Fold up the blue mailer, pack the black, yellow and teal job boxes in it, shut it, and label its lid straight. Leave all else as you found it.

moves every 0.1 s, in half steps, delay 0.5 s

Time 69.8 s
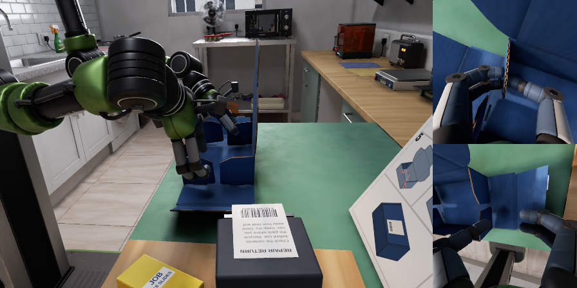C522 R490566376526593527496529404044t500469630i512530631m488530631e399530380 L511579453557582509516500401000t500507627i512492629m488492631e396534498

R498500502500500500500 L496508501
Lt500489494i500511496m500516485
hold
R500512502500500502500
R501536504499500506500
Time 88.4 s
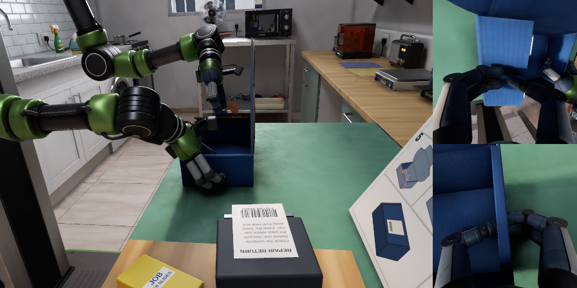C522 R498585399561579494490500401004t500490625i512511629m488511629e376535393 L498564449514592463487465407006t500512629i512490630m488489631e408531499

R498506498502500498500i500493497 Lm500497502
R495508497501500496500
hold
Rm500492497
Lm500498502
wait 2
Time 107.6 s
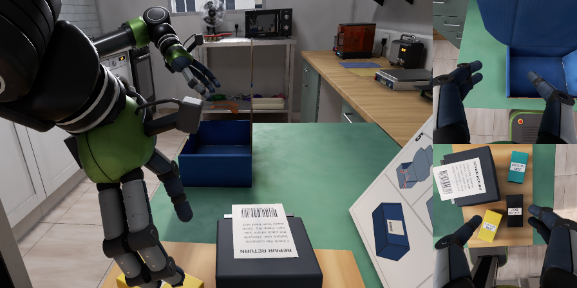C522 R486553311531595496489499401078t500452646i512547647m488548647e389519333 L492549462567574493484505401073t500546646i512456646m488456646e380520446

R498500498 Lt500493499i500505499m500506499
Rt500499500 Lt500483496i500512498m500513498
Lt500497500i500503500m500503500
Lt500505501i500497501m500497501
Lt500509502
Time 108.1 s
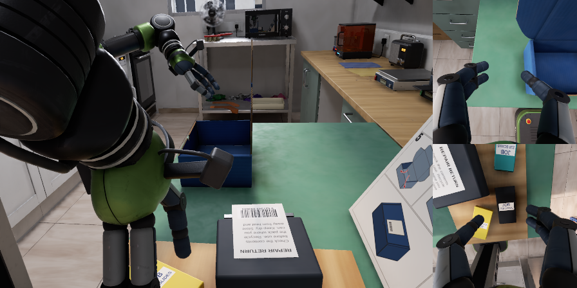C522 R485559306515599497484500401071t500455646i512543647m488544647e397517328 L492553477567574493483506402055t500536645i512465646m488465647e387520449

L500498500
hold
hold
hold
hold
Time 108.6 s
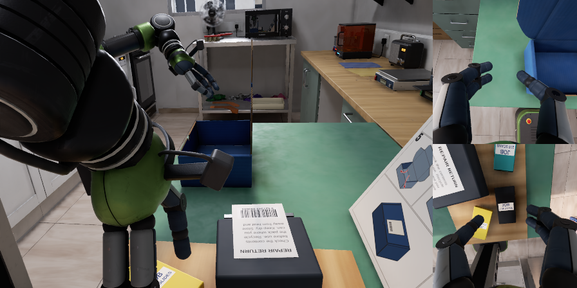C522 R485559306515599497484500401072t500455646i512544647m488544647e397517328 L492553477567574493484506402047t500533645i512469646m488469647e387520449

R497538492
R496576486
R496606484
R496610486
R497596492
R498576498t500504500i500496500m500496500
R498548502t500512500i500488500m500488500
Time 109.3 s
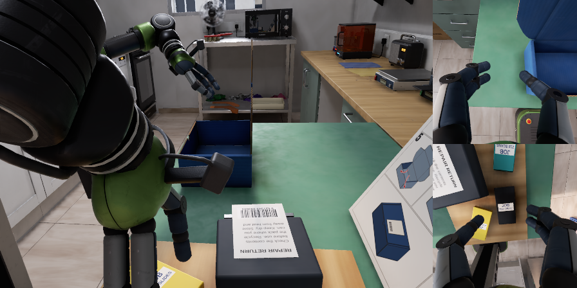C522 R485563305515599497484500401072t500455646i512544647m488544647e397517328 L492553477567574493484506402050t500534645i512467646m488467647e387520449

R499524506t500512500i500488500m500488500
R499508508t500499500i500488500m500488500
R499502508t500501500i500499500m500499500
Rt500511498i500494499m500495499
Rt500523494i500487496m500487496
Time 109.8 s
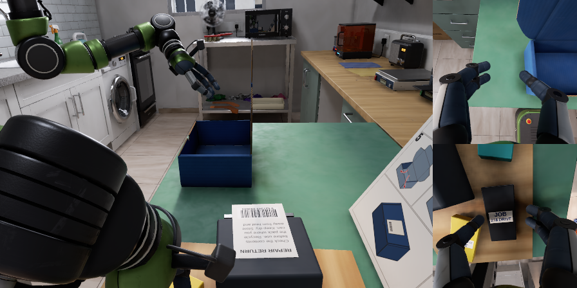C522 R485581303515599498484500401065t500458646i512540647m488540647e397517327 L492553477567574493484506402050t500534645i512467646m488467647e387520449

Rt500527491i500480494m500480494
Rt500525492
Rt500527492i500476494m500476494
hold
hold
